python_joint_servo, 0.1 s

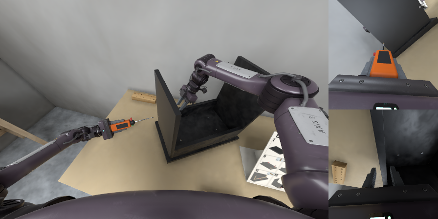R joints 91 24 -101 60 -73 29 22, 587 -98 922, -13 40 -91, -95 -30 0, 36. L joints 17 62 -47 77 -21 65 163, 484 244 869, 30 -95 0, -61 -19 -77, 42. Torso joints 725. Base. Head 0 50. Camera 134 2 1431, 64 0 -77, 0 -100 0
right.servo_j([1.591, 0.419, -1.757, 1.045, -1.267, 0.508, 0.377])
right.gripper.move(0.036)
left.servo_j([0.305, 1.076, -0.827, 1.345, -0.365, 1.134, 2.850])
left.gripper.move(0.042)
torso.move(0.725)
base.move(0.000, 0.000, 0.000)
head.move(-0.002, 0.871)

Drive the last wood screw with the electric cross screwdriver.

right.servo_j([1.589, 0.419, -1.758, 1.044, -1.265, 0.507, 0.377])
left.servo_j([0.295, 1.066, -0.809, 1.339, -0.394, 1.130, 2.825])
left.gripper.move(0.032)
torso.move(0.726)
